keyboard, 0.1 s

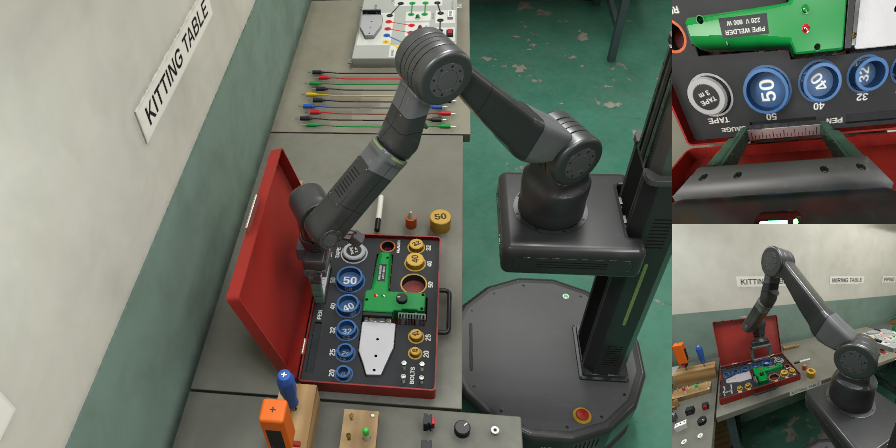R -132 1140 928, 0 100 0, -14 0 -99, 99. Base. Camera 1191, -7 72 69, 100 9 0

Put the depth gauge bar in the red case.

> f4 x10
